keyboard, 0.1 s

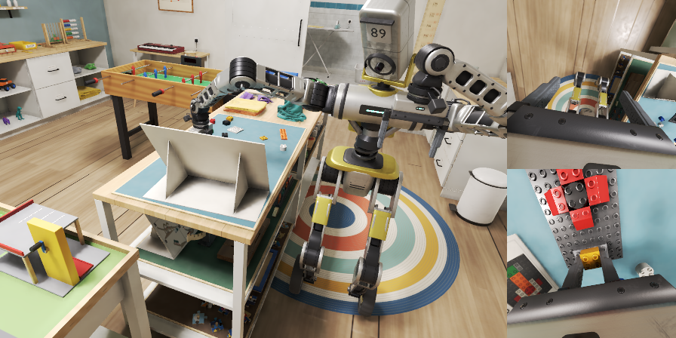R -191 613 1193, 0 100 0, 42 0 91, 30. L 395 321 702, 0 100 0, -94 0 34, 110. Base. Camera 667, 2 50 87, 100 -5 0

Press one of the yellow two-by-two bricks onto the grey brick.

R> f2 x30
